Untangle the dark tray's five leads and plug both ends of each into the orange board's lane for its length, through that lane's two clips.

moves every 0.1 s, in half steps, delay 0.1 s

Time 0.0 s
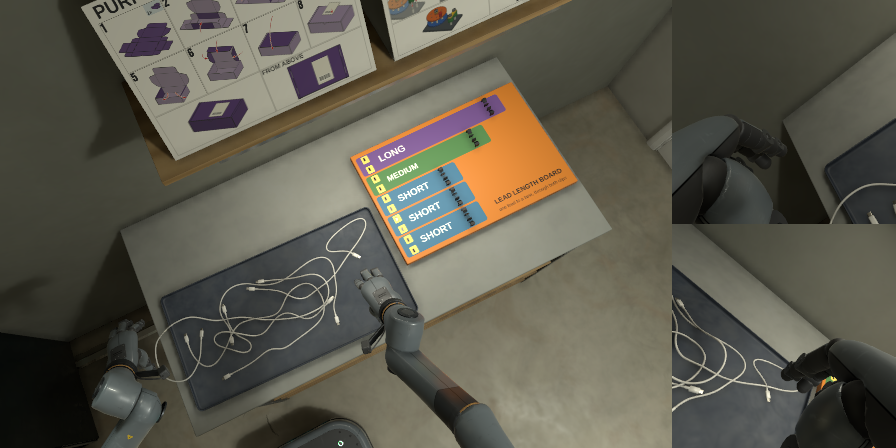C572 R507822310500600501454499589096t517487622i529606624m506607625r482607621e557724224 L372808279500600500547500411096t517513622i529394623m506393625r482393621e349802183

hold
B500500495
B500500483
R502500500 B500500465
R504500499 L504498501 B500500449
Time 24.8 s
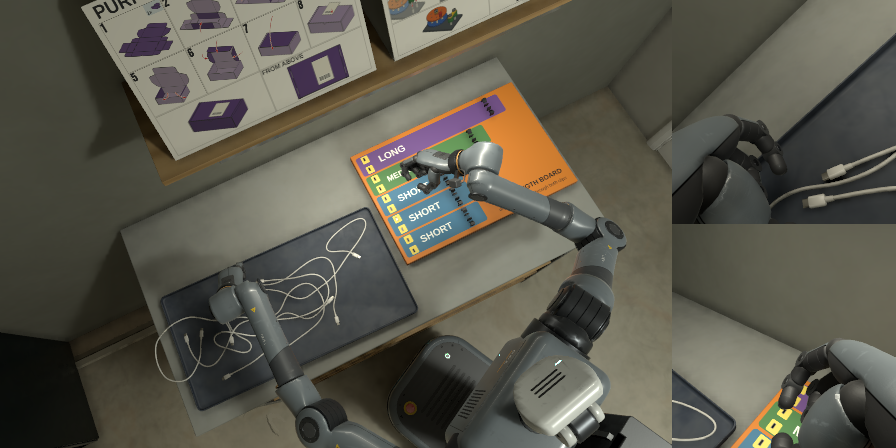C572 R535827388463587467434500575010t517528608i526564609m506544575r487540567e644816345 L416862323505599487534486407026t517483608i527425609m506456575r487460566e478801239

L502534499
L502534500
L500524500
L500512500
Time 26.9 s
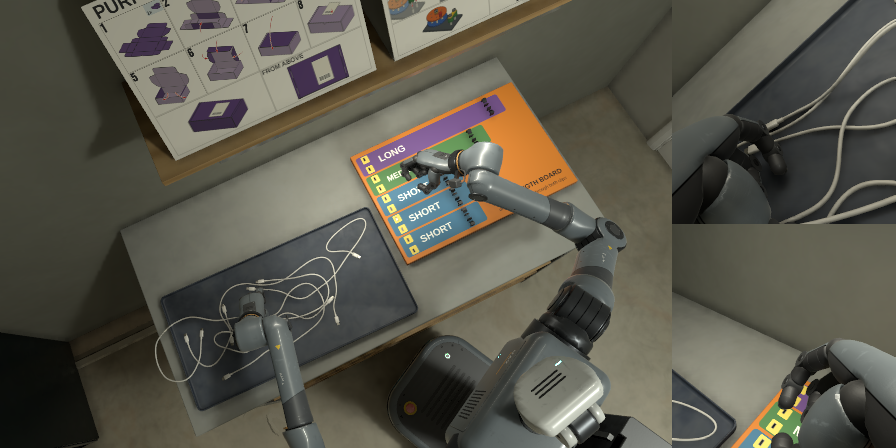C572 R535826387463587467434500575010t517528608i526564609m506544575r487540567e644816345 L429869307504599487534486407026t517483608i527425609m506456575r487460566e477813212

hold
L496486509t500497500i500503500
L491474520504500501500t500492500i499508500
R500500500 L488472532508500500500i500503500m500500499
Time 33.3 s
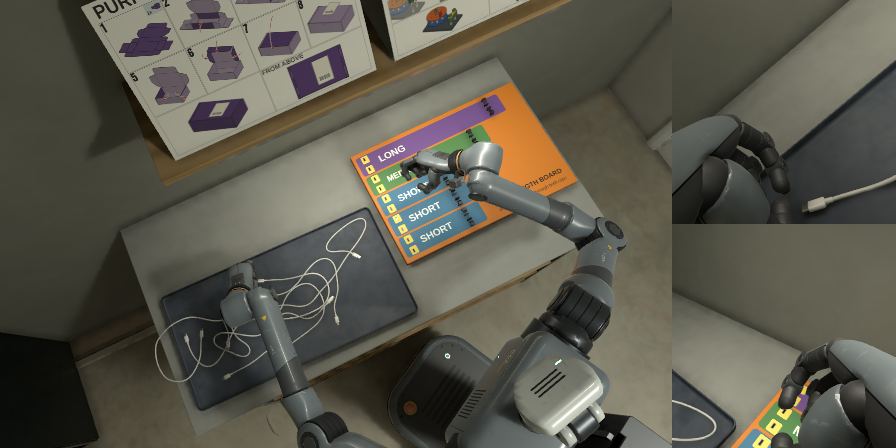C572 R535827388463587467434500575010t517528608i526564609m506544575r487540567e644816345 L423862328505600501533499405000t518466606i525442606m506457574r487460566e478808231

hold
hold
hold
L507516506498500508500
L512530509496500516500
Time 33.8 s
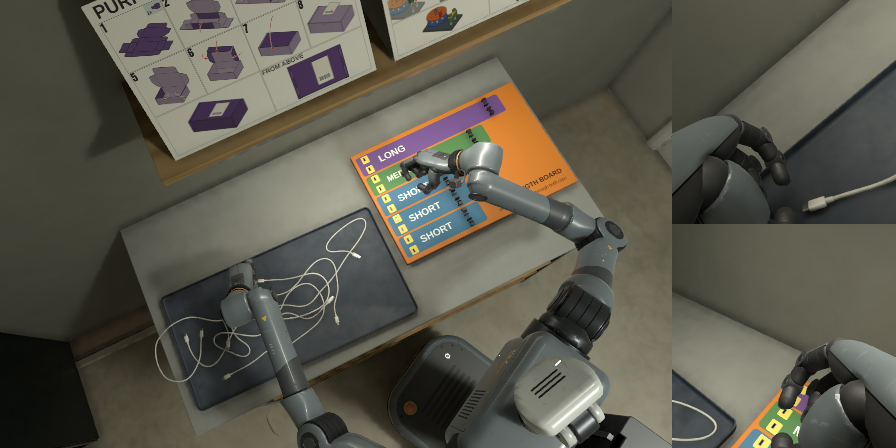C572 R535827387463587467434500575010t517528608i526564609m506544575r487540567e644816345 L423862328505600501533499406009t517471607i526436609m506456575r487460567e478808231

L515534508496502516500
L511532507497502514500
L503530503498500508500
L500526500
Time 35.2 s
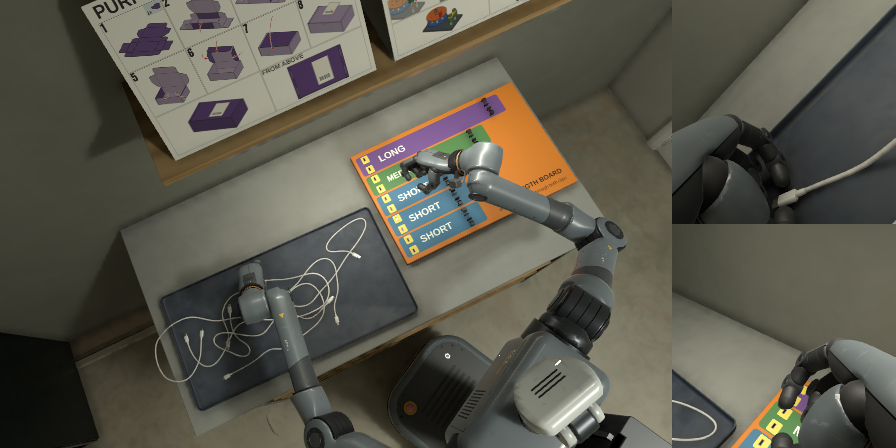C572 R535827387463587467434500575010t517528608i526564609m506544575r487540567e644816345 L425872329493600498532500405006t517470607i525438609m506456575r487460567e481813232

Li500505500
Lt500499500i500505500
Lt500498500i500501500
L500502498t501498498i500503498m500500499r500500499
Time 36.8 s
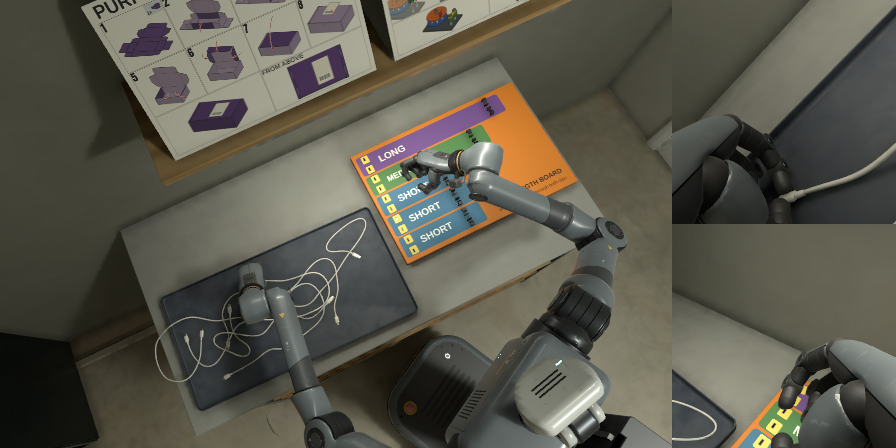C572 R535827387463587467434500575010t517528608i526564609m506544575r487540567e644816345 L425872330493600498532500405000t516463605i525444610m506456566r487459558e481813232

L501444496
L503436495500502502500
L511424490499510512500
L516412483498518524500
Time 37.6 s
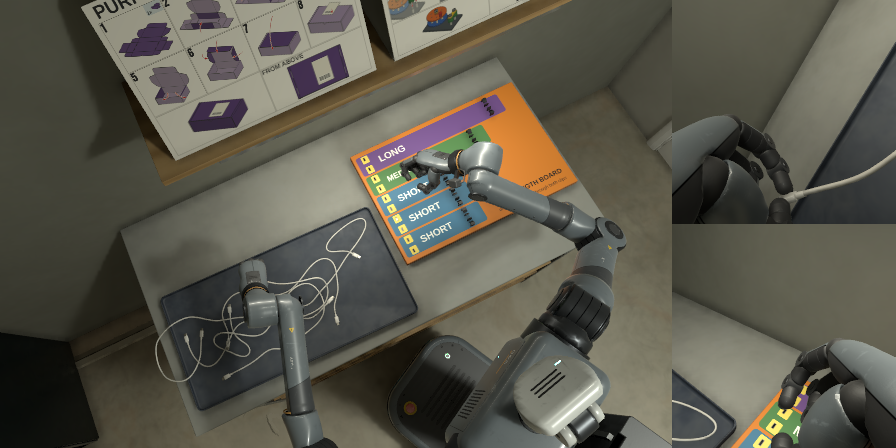C572 R534827387463587466434500575010t517528608i526564609m506544575r487540567e644816345 L429838324469595500515505401000t516463605i525444610m506455564r487458557e475807217

L528376470497528538500e479450452
L528376470497528538500e480444456
L528376470497530538500e484448461
L527374473497528538500
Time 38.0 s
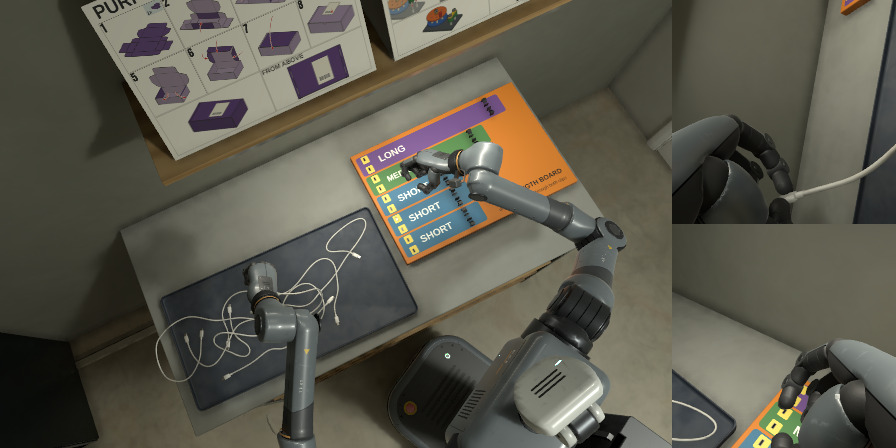C572 R534827387463587466434500575010t517528608i526564609m506544575r487540567e644816345 L434810317443582509491504400000t516463605i525445610m506455564r486457556e470798206

L525374479500520535500
L525374483505514530500t503494499
L524374487508510529500
L523374489508508527500
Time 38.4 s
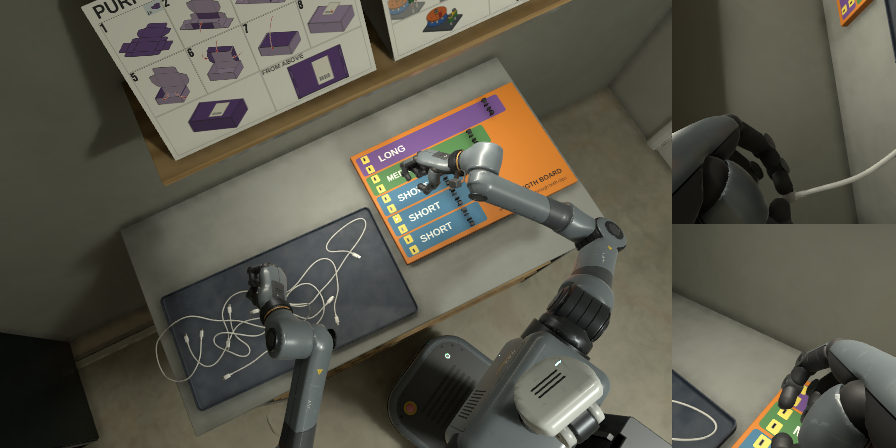C572 R535827387463587467434500575010t517528608i526564609m506544575r487540567e644816345 L439782313426564520475501403000t517463606i525445610m506455564r486457556e468787200

L525374491510508527500
L525374491510508527500
L523374491510508529500
L522374493510508529500
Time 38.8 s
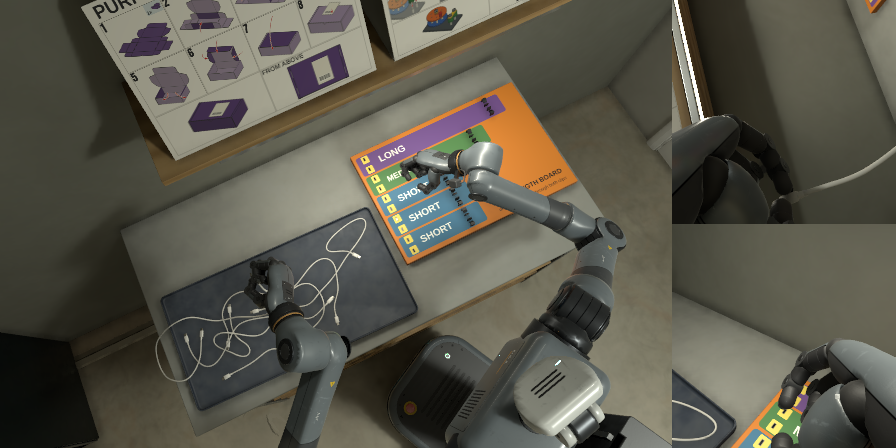C572 R535827387463587467434500575010t517528608i526564609m506544575r487540567e644816345 L444753311416546529468501405000t517464606i525445609m506455564r486457556e467778201

L524376493508508527500
L526376494508506527500
L530376495510506527500
L535378498510506525500
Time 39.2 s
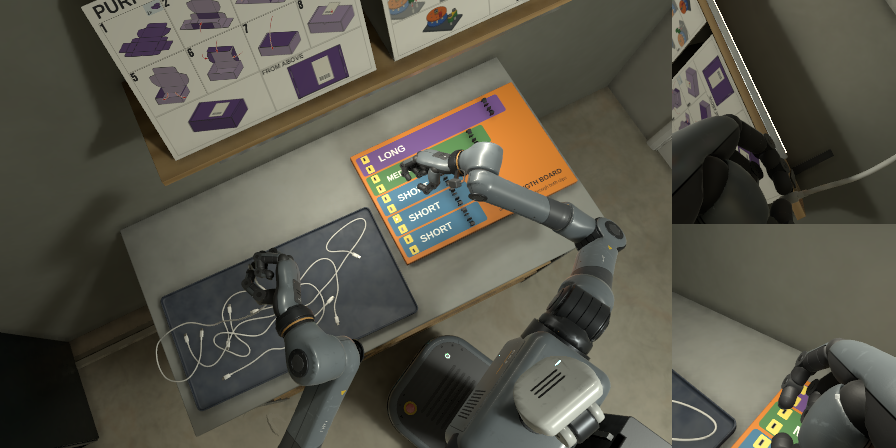C572 R534827387463587467434500575010t517528608i526564609m506544575r487540567e644816345 L450725310410525536463500407000t517464606i525445609m506455564r486457556e466767204

L543378500509504523500
L547380503506500518500
L550380506507500516500i499512490
L556382507508500516500
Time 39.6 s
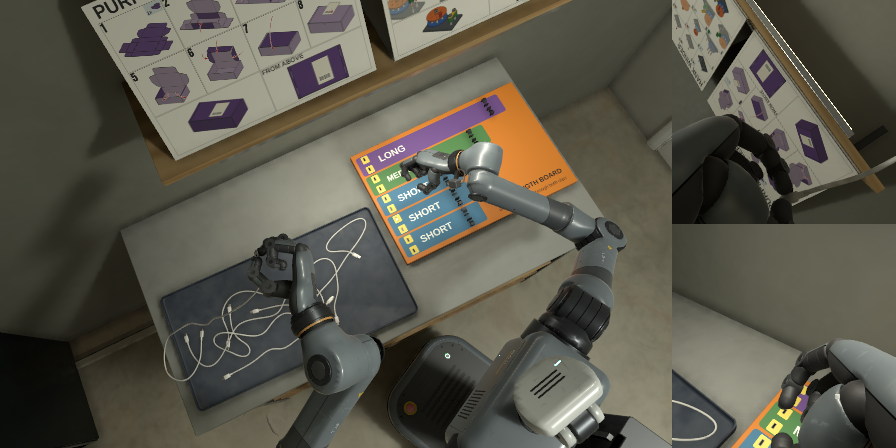C572 R534827387463587467434500575010t517528608i526564609m506544575r487540567e644816345 L458697309408507539461500408000t517464606i525445609m506455564r486457556e468754212

L556382507508500518500
L556382505506500518500
L560386508508500516500
L566390509508500516500
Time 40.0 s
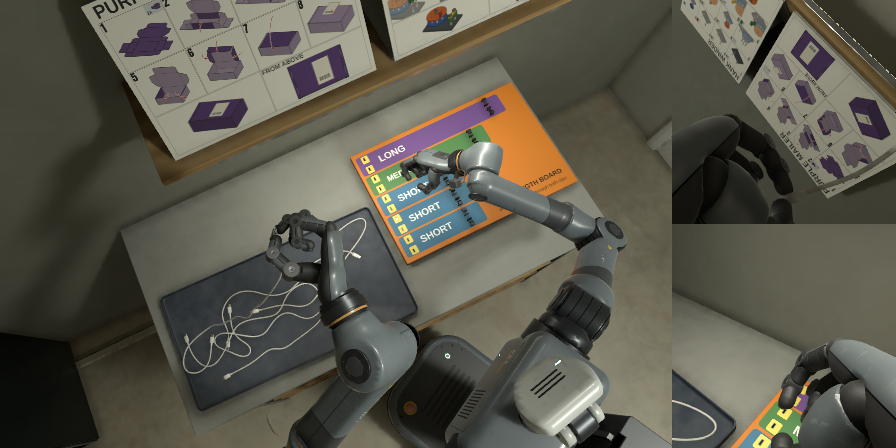C572 R534827387463587467434500575010t517528608i526564609m506544575r487540567e644816345 L470671311408494539461499408000t517464606i525445609m506455564r486457556e474738223

L571408515507500516500
L578426518505502512500
L581446521504502507500
L585460522503500505500
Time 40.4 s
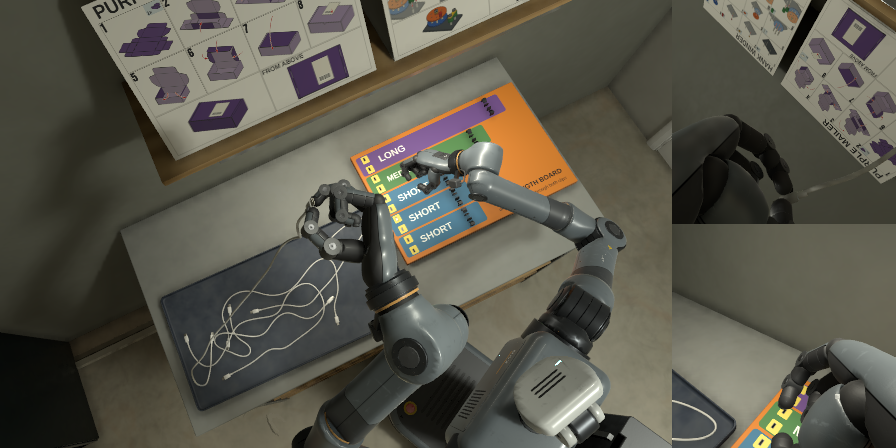C572 R535827387463587467434500575010t517528608i526564609m506544575r487540567e644816345 L486650314410483539460500408000t517464606i525445609m506455564r486457556e486724231

L588472527501500504500
L590480528e554464525
L590484528501500502500
L590482528501500502500
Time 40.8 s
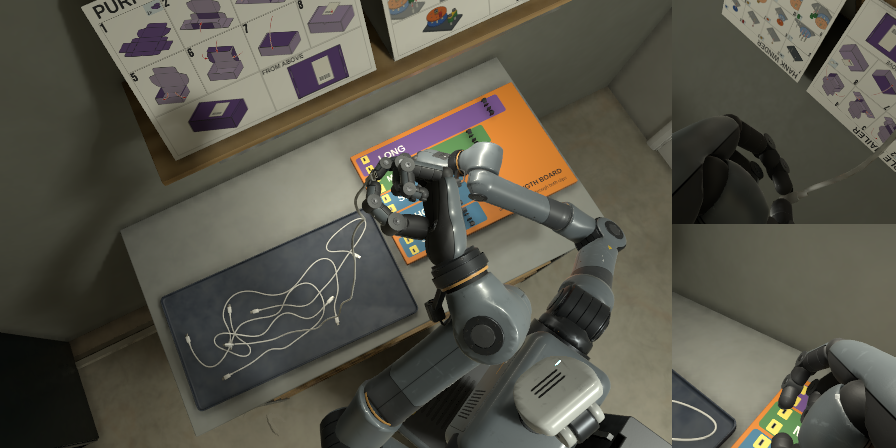C572 R535827387463587467434500575010t517528608i526564609m506544575r487540567e644816345 L505643320410480539460499408000t517464606i525445609m506455564r486457556e498715238

L590482528501500502500
L586484527501500502500
L571486521t501494499i499513489
L552490514501502502500
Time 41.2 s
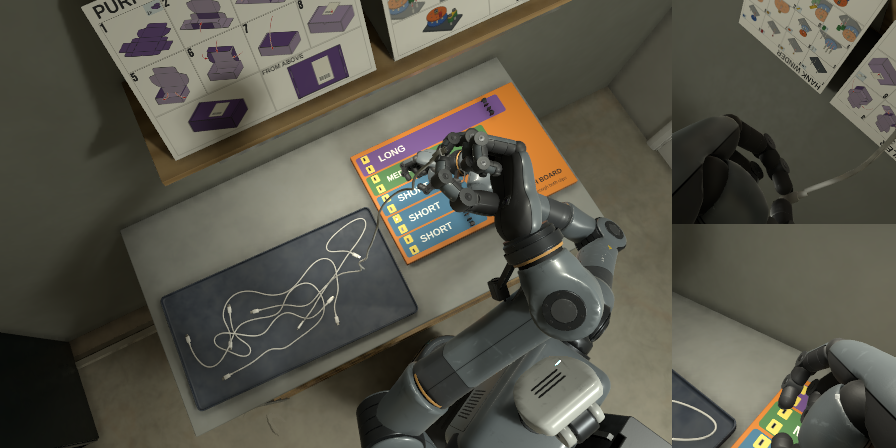C572 R535827387463587467434500575010t517528608i526564609m506544575r487540567e644816345 L525639326410479538461500408000t517464606i525445609m506455564r486457556e513709245

L525496506
L504498501
hold
hold
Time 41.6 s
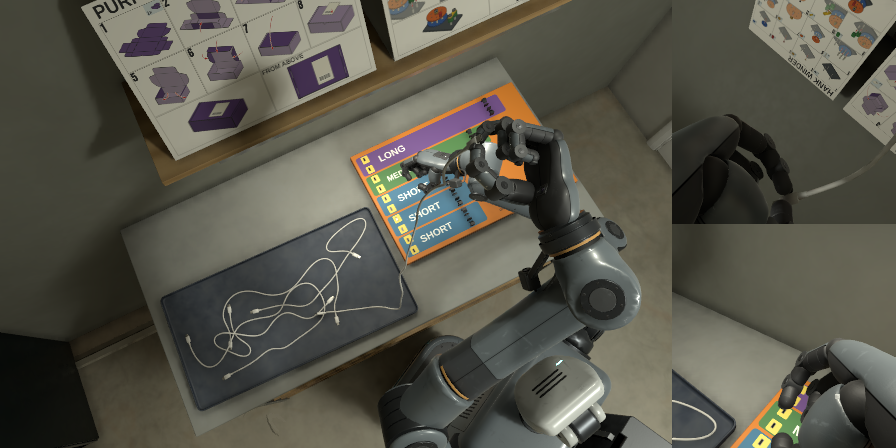C572 R535827387463587467434500575010t517528608i526564609m506544575r487540567e644816345 L532637328411478539460500408000t517465607i525445609m506455564r486457556e519708246

hold
hold
hold
hold
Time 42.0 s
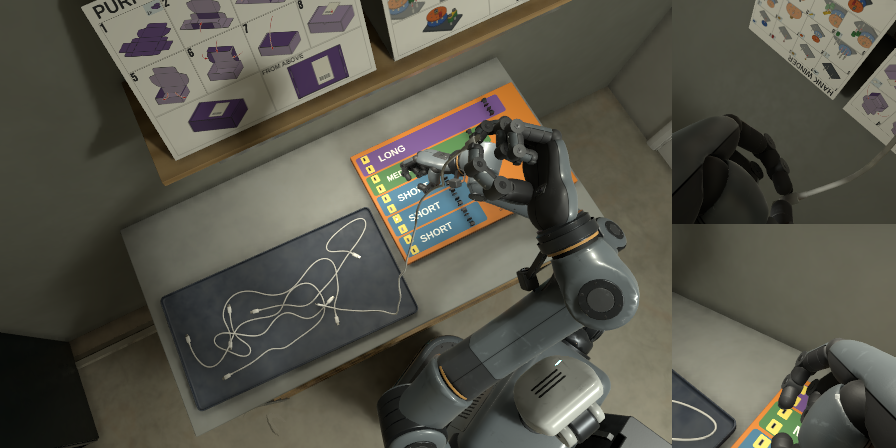C572 R535827387463587467434500575010t517528608i526564609m506544575r487540567e644816345 L532637328411477539460500408000t517465607i525445609m506455564r486457556e519708246

hold
hold
hold
hold
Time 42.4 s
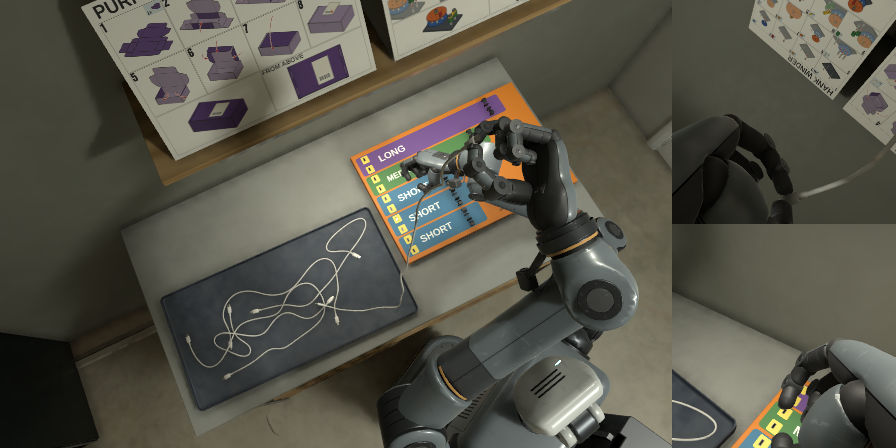C572 R534827387463587467434500575010t517528608i526564609m506544575r487540567e644816345 L532637328411477539460500408000t517465607i525445609m506455564r486457556e519708246

hold
hold
hold
hold
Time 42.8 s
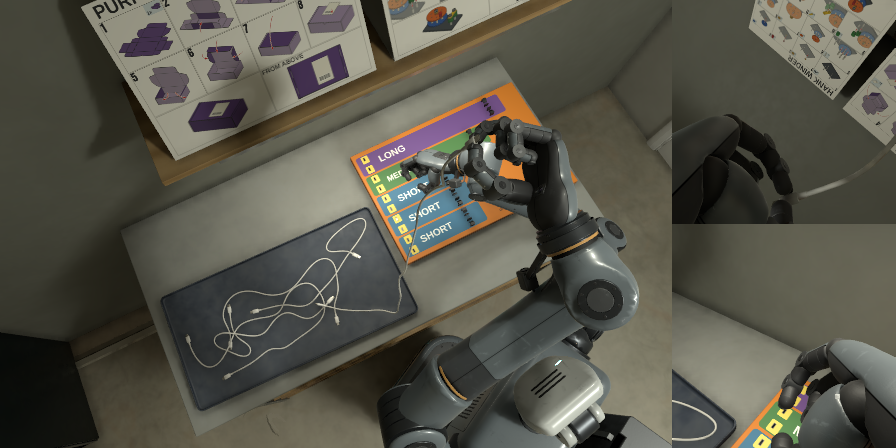C572 R535827387463587467434500575010t517528608i526564609m506544575r487540567e644816345 L532637328411477539460500408000t517465607i525445609m506455564r486457556e519708246

hold
hold
hold
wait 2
Le501490486
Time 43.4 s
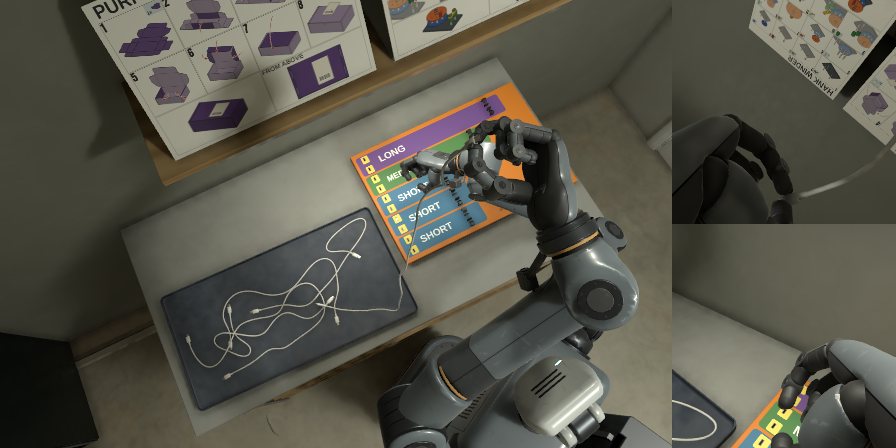C572 R535827387463587467434500575010t517528608i526564609m506544575r487540567e644816345 L532637328411477539460500408000t517465607i525445609m506455564r486457556e519708246

Le503482472
L500500498e504480466
Le506480465
L504500509500504500500
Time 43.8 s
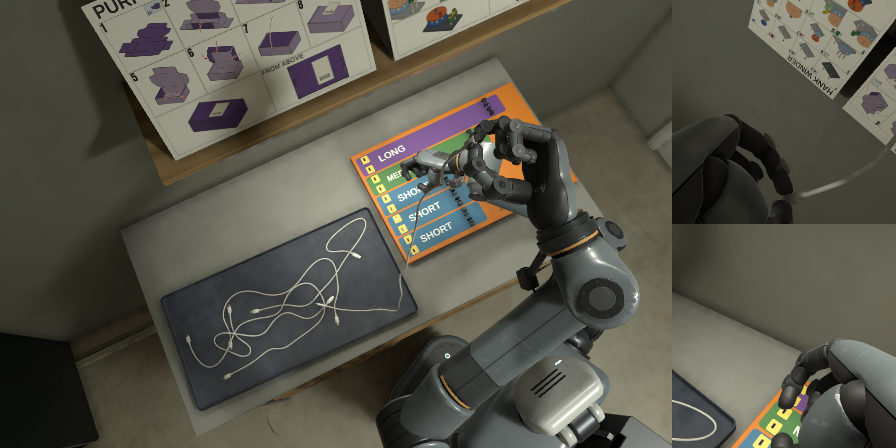C572 R535827387463587467434500575010t517528608i526564609m506544575r487540567e644816345 L532637328411477539460500408000t517465607i525445609m506455564r486457556e519705242

L516496528500514500500
L523494549498522500500
L527492558500526500500
L530490556500528500500
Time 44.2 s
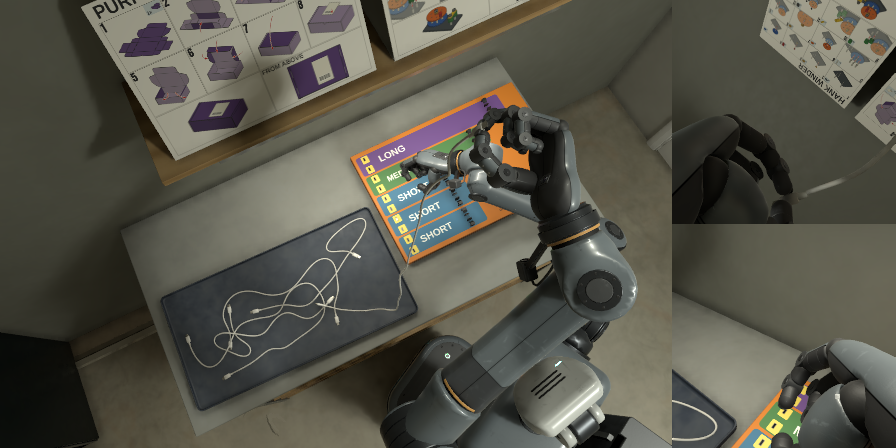C572 R534826387463587467434500575010t517528608i526564609m506544575r487540567e644816345 L535637334415478547452500412000t517465607i525445609m506455564r486457556e521704242

L530490554500528502500
L530490554501528502500
L528492556502528500500
L526492554502526500500
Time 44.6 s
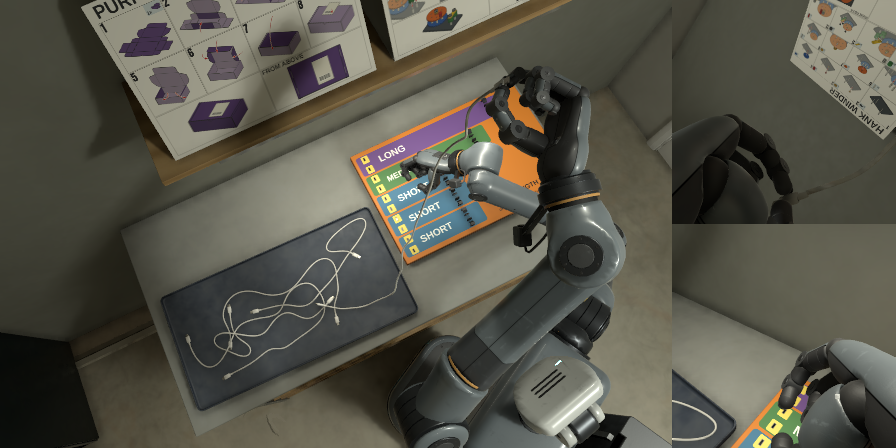C572 R535827387463587467434500575010t517528608i526564609m506544575r487540567e644816345 L542634347426477563435500424000t517465607i525445609m506455564r486457556e526707248

L524492547500522500500
L519494533500516502500e537500511
L509496512501508502500e515498499
L500496498502502500500e500500498
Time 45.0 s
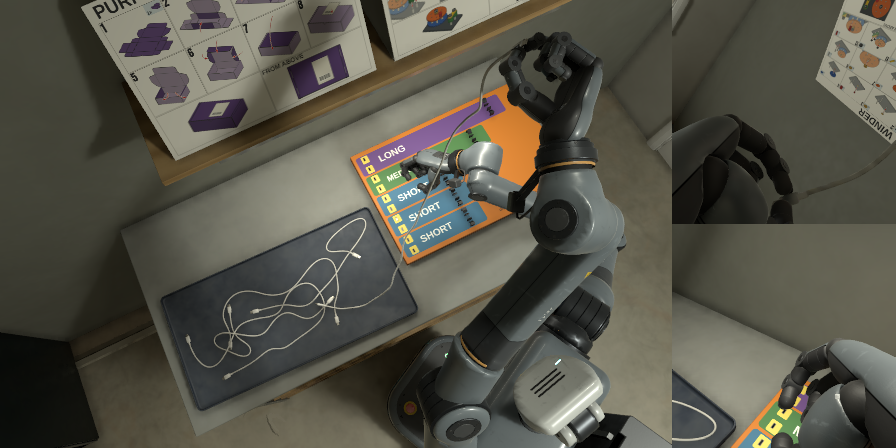C572 R535827388463587467434500575010t517528608i526564609m506544575r487540567e644816345 L548633358437477575423499436000t517465607i525445609m506455564r486457556e535708253

hold
hold
hold
hold
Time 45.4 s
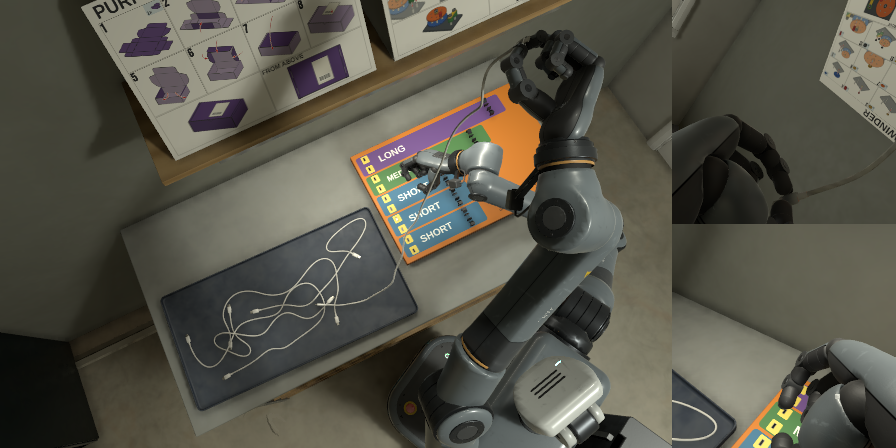C572 R534827387463587467434500575010t517528608i526564609m506544575r487540567e644816345 L548633358438476575423500436000t517465607i525445609m506455564r486457556e535708253

L502500500
Lt503493498
L500500498
hold
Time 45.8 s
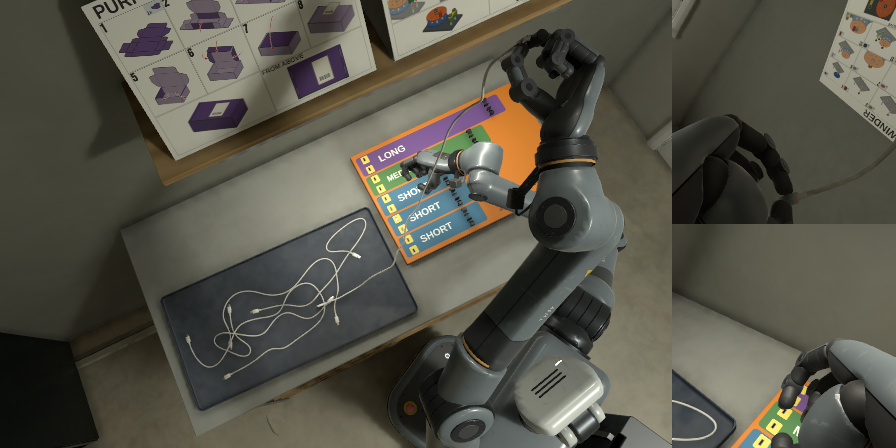C572 R535827387463587467434500575010t517528608i526564609m506544575r487540567e644816345 L548633358438476575423500436000t517465607i525445609m506455564r486457556e535708253

hold
hold
hold
hold
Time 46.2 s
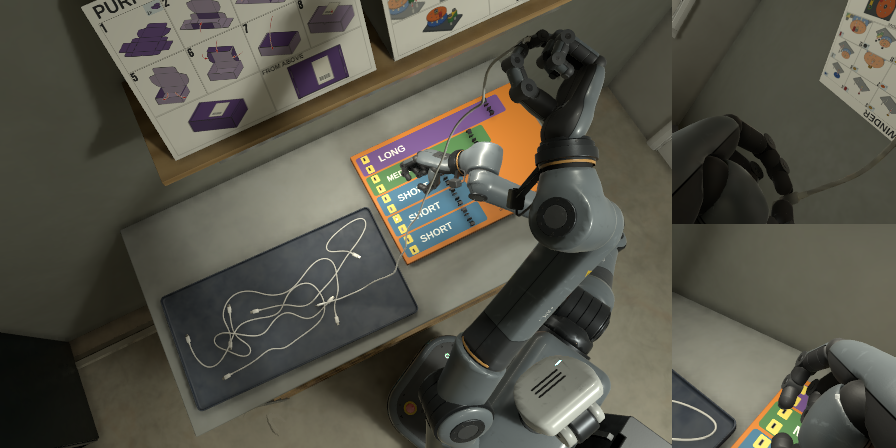C572 R535827387463587467434500575010t517528608i526564609m506544575r487540567e644816345 L548633358438476575423500436000t517465607i525445609m506455564r486457556e535708253

hold
hold
hold
hold
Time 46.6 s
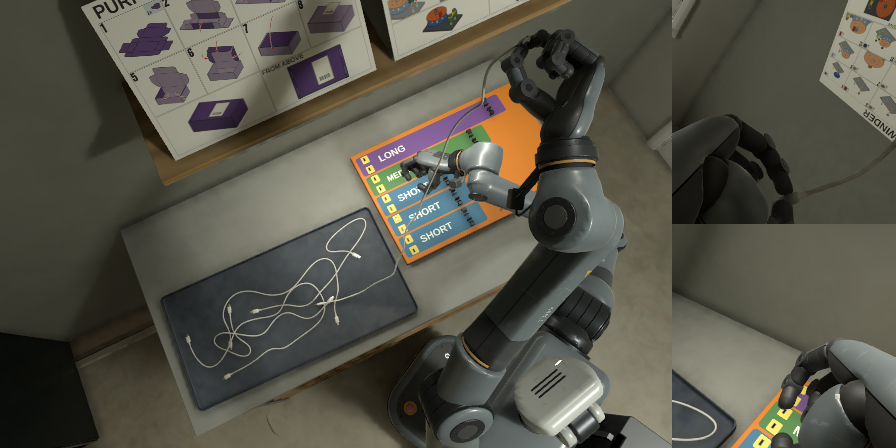C572 R535827387463587467434500575010t517528608i526564609m506544575r487540567e644816345 L548633358438476575423500436000t517465607i525445609m506455564r486457556e535708253

hold
hold
hold
hold
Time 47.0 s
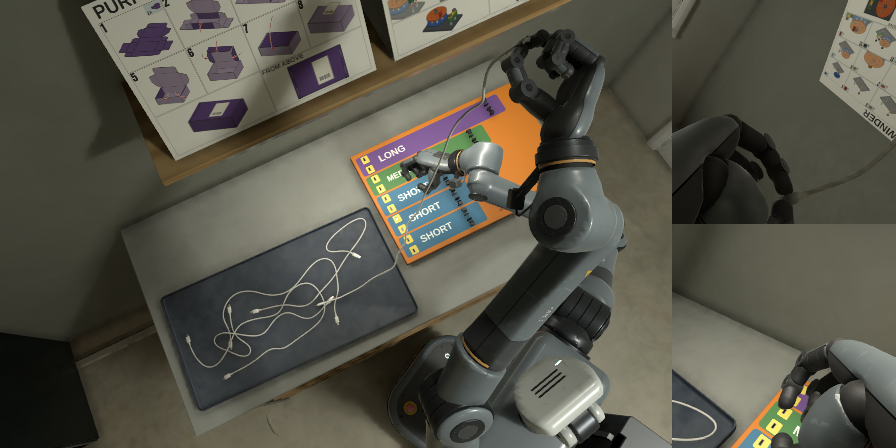C572 R535827387463587467434500575010t517528608i526564609m506544575r487540567e644816345 L548633358438476575423500436000t517465607i525445609m506455564r486457556e535708253

hold
hold
hold
hold
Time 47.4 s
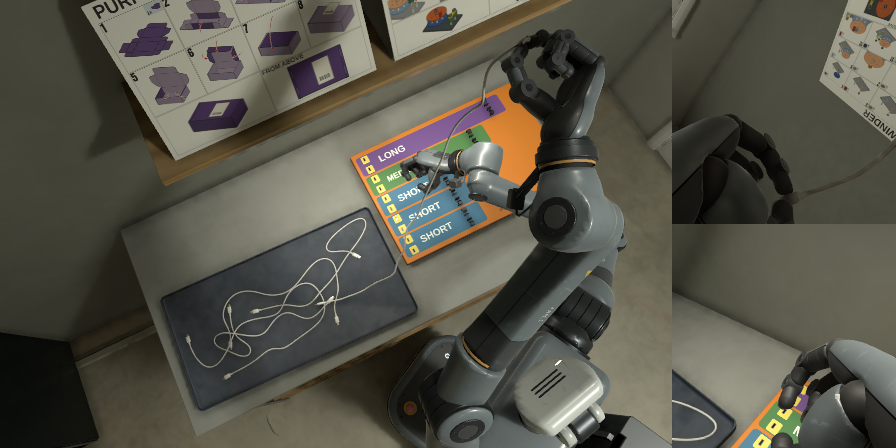C572 R535827387463587467434500575010t517528608i526564609m506544575r487540567e644816345 L548633358438476575423500436000t517465607i525445609m506455564r486457556e535708253

hold
hold
hold
R500498500 L500498500
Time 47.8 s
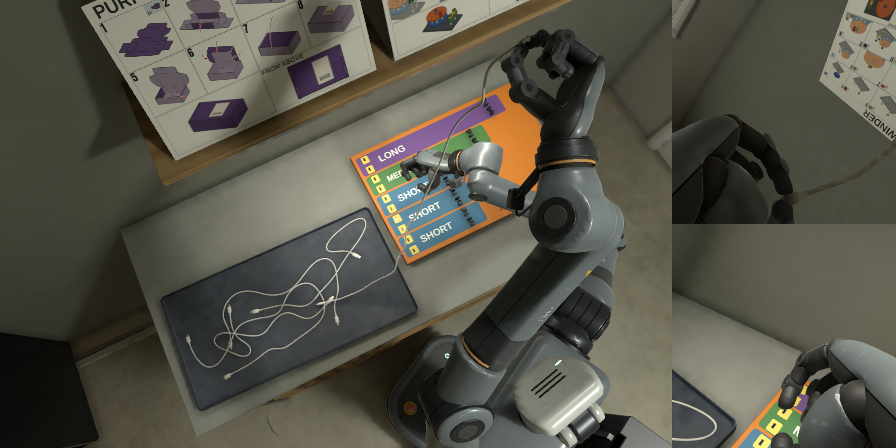C572 R535827387463587467434500575010t517528608i526564609m506544575r487540567e644816345 L548633358438476575423500436000t517465607i525445609m506455564r486457556e535708253

R500488500e500488500 L500488500e502488499
R500472500e500472500 L500472498e499470498
R500458498e500460500 L500458498e506460501
R500452498e500458500 L500454498e514458503
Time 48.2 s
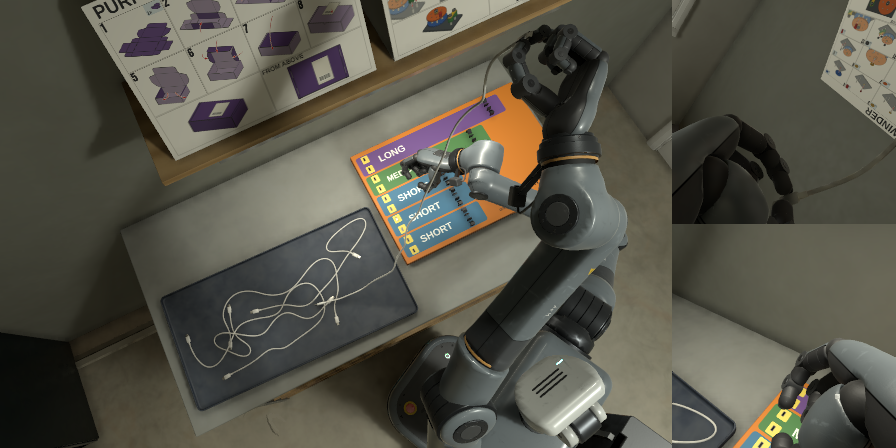C572 R535825388463587467434500575010t517528608i526564609m506544575r487540567e644813345 L548631358438476575423500436000t517465607i525445609m506455564r486457556e536705253

R500456498e500458500 L500456500e508460502
R500470500e500464498 L500466500e484462498
R500486500e500480498 Le482478498
R498498500
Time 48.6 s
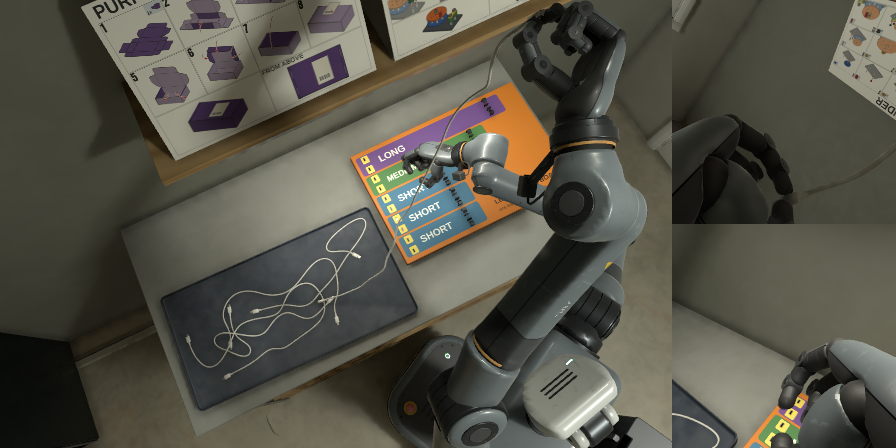C572 R535814387463587467434500575010t517528608i526564609m506544575r487540567e644804345 L548621358438476575423500436000t517465607i525445609m506455564r486457556e536696253

hold
hold
hold
hold
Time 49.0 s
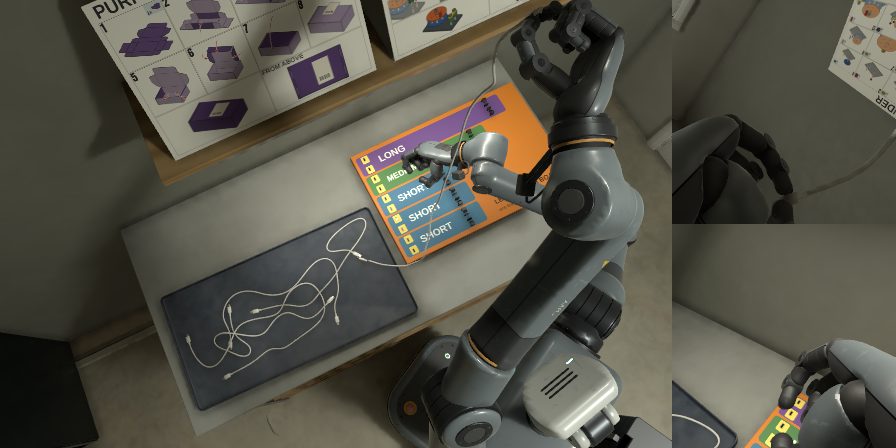C572 R534814387463587467434500575010t517528608i526564609m506544575r487540567e644804345 L548621358438476575423500436000t517465607i525445609m506455564r486457556e535696253

hold
hold
hold
hold
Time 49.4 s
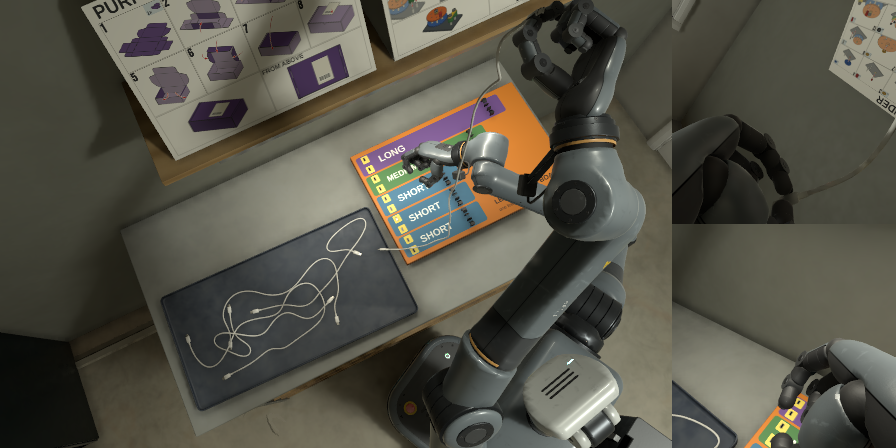C572 R534814387463587467434500575010t517528608i526564609m506544575r487540567e644804345 L548621358438476575423500436000t517465607i525445609m506455564r486457556e535696253

hold
hold
hold
hold
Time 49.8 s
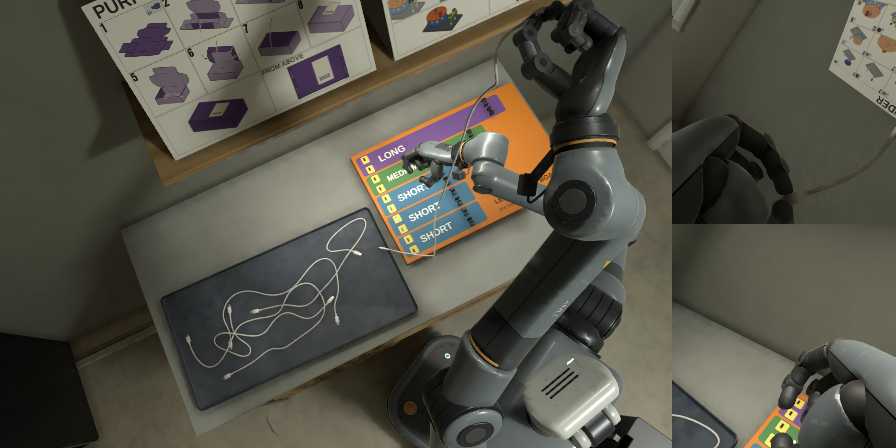C572 R535814387463587467434500575010t517528608i526564609m506544575r487540567e644804345 L548621358438476575423500436000t517465607i525445609m506455564r486457556e535696253

hold
hold
hold
hold
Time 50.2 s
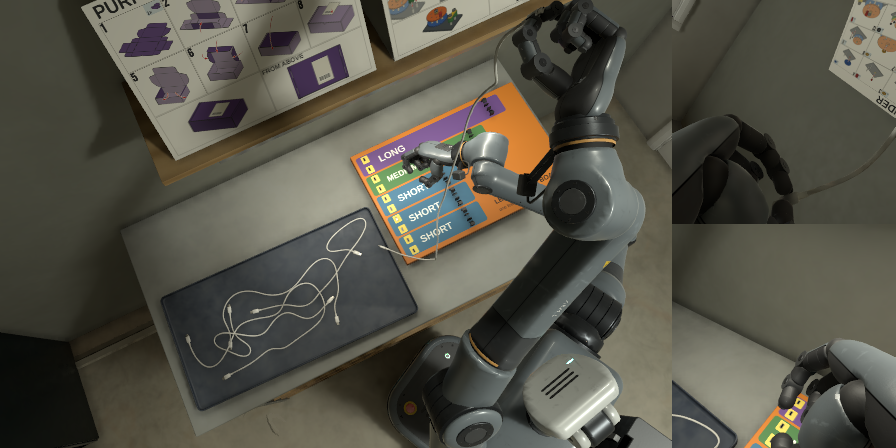C572 R535814387463587467434500575010t517528608i526564609m506544575r487540567e644804345 L548621358438476575423500436000t517465607i525445609m506455564r486457556e535696253

hold
hold
hold
hold
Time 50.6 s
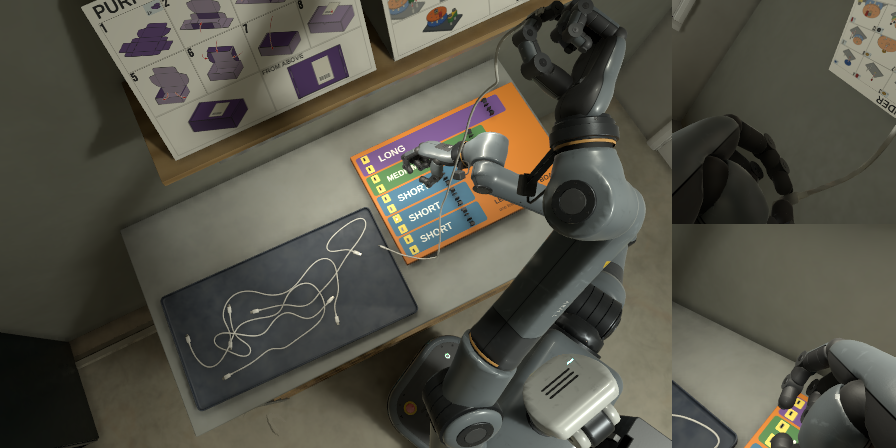C572 R535814387463587467434500575010t517528608i526564609m506544575r487540567e644804345 L548621358438476575423500436000t517465607i525445609m506455564r486457556e535696253

hold
hold
hold
hold
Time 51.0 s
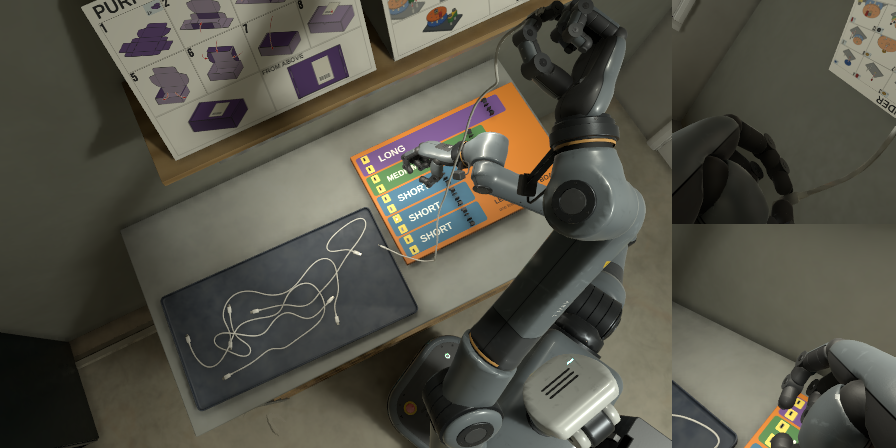C572 R535814387463587467434500575010t517528608i526564609m506544575r487540567e644804345 L548621358438476575423500436000t517465607i525445609m506455564r486457556e535696253

L485492486501496502500
L468482472505492505500
L457478463507492506500
L455480463507492506500
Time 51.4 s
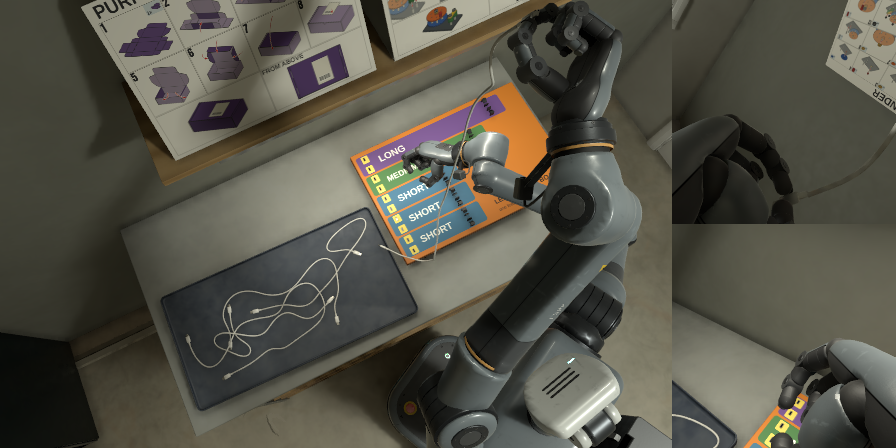C572 R535814388463586466434500575010t517528608i526564609m506544575r487540567e644804345 L545619355436474573425499434000t517465607i525445609m506455564r486457556e532695251

L457478463507490506500
L461478466507490506500
L465478467507490506500
L463476466504490507500
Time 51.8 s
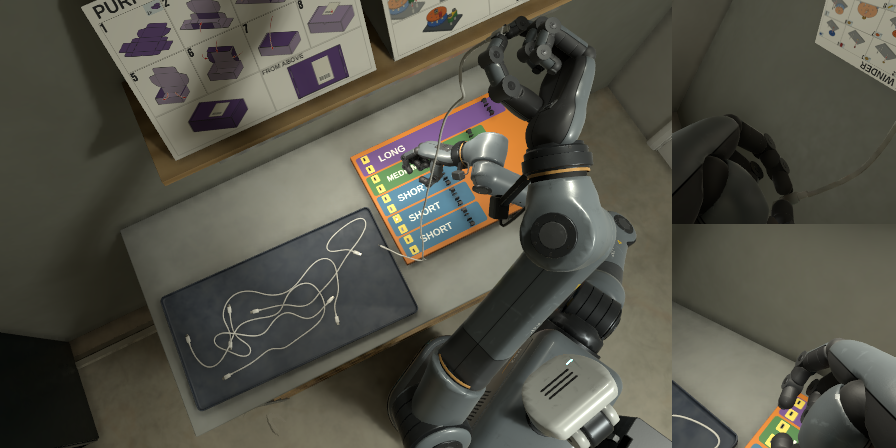C572 R534814387463587467434500575010t517528608i526564609m506544575r487540567e644804345 L536614348433468567429500430000t517465607i525445609m506455564r486457556e524694247

L461472466504490507500t501493498
L463468466505490505500
L467464467505488505500
L472462469505488505500
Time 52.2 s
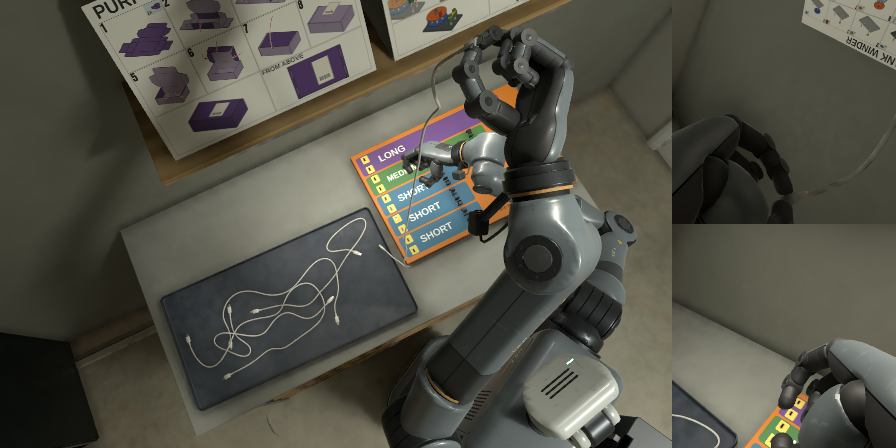C572 R534814387463587467434500575010t517528608i526564609m506544575r487540567e644804345 L528609340430462561434499424000t517465607i525445609m506455564r486457556e521693244

L472462471505490505500
L470464470505490505500
L467468467505488505500
L465474465505490505500
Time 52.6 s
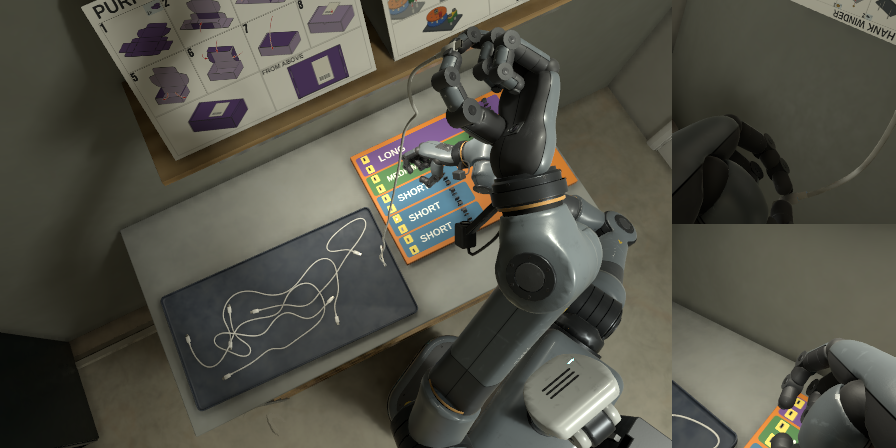C572 R535814387463587467434500575010t517528608i526564609m506544575r487540567e644804345 L520599333427457553442500419000t517465607i525445609m506455564r486457556e524691242

L463480466503492505500e486494480
L463484466501494504500
L465488467501494502500
L465494467501494502500
